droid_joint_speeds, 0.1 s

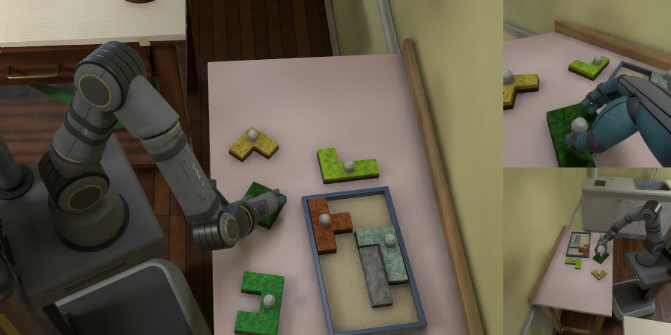R joints -4 20 -56 135 -95 -65 91, 368 -121 52, 12 58 -81, 98 -20 1, 42, tips 13 12 104, 18 66 105, 4 67 105. Torso joints 516. Base. Camera 64 -725 1215, 24 49 -84, 89 -45 -1

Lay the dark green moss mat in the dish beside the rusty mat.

[0.10, 0.16, 0.08, -0.01, 0.11, -0.08, -0.12, 0.53, 0.002, 0.038, -0.004, -0.004, -0.037, -0.002, 0.000, -0.021, 0.000, 0.000, 0.000, 0.000, 0.00]
